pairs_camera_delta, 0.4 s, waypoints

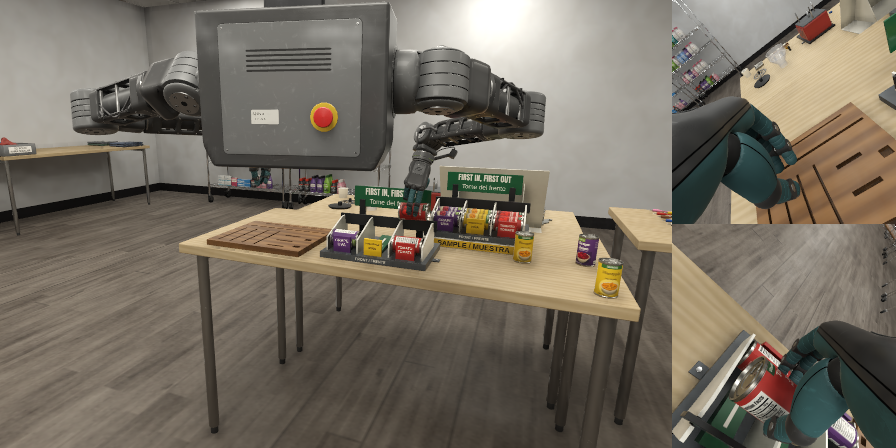R 240 -49 1356, -10 88 47, -38 41 -83, 45, tips 14 17 124, 24 77 125, 6 77 125, -10 43 56. L -245 -140 1446, 5 94 32, -40 32 -86, 16, tips 15 -31 125, 24 -62 126, 6 -62 126, -10 -40 66. Base. Camera 431, 0 -97 -24

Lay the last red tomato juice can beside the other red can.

R: position x=+0 y=+15 z=+4 rotation rx=+0.2 ry=+0.1 rz=+0.3 grip=-14 thumb thumb_x=+6 thumb_y=+47 thumb_z=-19 index index_x=-2 index_y=-25 index_z=-7 middle middle_x=-1 middle_y=-25 middle_z=-9 ring ring_x=+0 ring_y=+0 ring_z=+0 | L: position x=+0 y=+0 z=+0 thumb thumb_x=+0 thumb_y=+0 thumb_z=+0 middle middle_x=+0 middle_y=+0 middle_z=+0 ring ring_x=+0 ring_y=+0 ring_z=+0
